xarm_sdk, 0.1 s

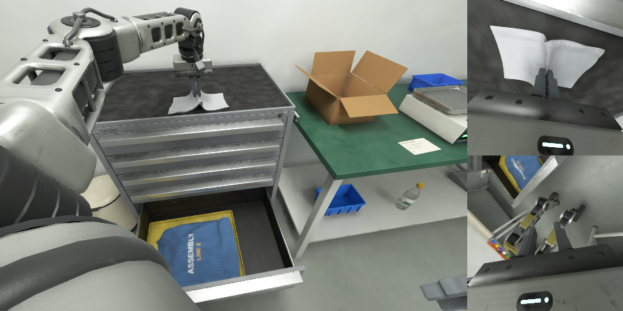R 391 -147 544, -34 47 -81, 36 -73 -57, 35. L 527 571 637, 11 13 -99, -76 65 0, 3. Base. Head 40 42. Camera 104 54 938, 57 48 -67, 64 -77 0
right.set_servo_cartesian([390.6, -146.8, 543.9, -144.8, 4.8, 29.5])
right.set_gripper_position(268)
left.set_servo_cartesian([527.0, 570.9, 636.6, 180.0, 9.7, -130.4])
left.set_gripper_position(27)
base.move(0.0, 0.0, 0.0)
head.move(39.9, 42.0)

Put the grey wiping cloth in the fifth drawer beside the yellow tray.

right.set_servo_cartesian([390.5, -146.9, 543.8, -144.8, 4.8, 29.5])
left.set_servo_cartesian([526.5, 569.7, 653.0, 180.0, 9.7, -130.4])
left.set_gripper_position(45)
base.move(0.0, 0.1, 0.0)
